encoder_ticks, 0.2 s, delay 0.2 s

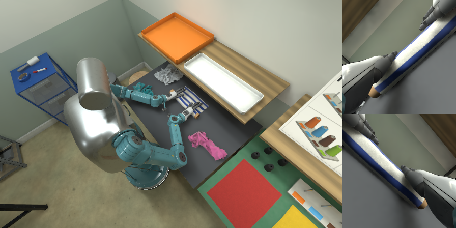R joints 37 25 -70 94 -30 -61 85, 541 -97 -13, 47 0 -88, 88 0 47, 29, tips 55 104 74, 27 143 97, 4 153 102. L joints 31 23 -62 94 -32 -58 79, 542 93 -13, 47 0 -88, -88 1 -47, 29, tips 55 -104 74, 27 -144 97, 4 -153 102. Torso joints 295. Base. Camera 151 -579 1073, 21 47 -86, 79 -59 -13
2465,2338,1253,3116,1708,1351,3019,29,55,104,74,27,143,97,4,153,102,2406,2306,1340,3113,1685,1385,2947,29,55,-104,74,27,-144,97,4,-153,102,295,0,0,2048

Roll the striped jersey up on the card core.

2488,2319,1264,3063,1725,1386,3011,30,56,103,75,27,143,97,4,153,102,2433,2285,1349,3057,1701,1417,2942,30,56,-103,74,27,-143,97,4,-153,102,294,0,0,2048
